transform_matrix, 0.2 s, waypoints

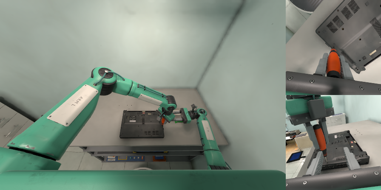R 525 -229 119, 0 99 -12, 100 1 0, 50. L 486 -155 122, 0 1 -100, 80 60 1, 26. Base. Head 0 46. Camera 134 -2 762, 69 0 -72, 0 -100 0
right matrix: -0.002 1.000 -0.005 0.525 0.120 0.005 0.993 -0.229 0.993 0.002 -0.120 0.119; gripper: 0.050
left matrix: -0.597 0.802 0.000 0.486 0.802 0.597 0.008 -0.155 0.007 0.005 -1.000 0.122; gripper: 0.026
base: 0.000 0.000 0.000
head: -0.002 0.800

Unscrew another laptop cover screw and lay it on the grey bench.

right matrix: -0.001 1.000 -0.005 0.526 0.120 0.005 0.993 -0.229 0.993 0.000 -0.120 0.118
left matrix: -0.998 -0.064 0.004 0.487 -0.064 0.998 -0.001 -0.155 -0.004 -0.002 -1.000 0.117; gripper: 0.000
head: 0.009 0.800
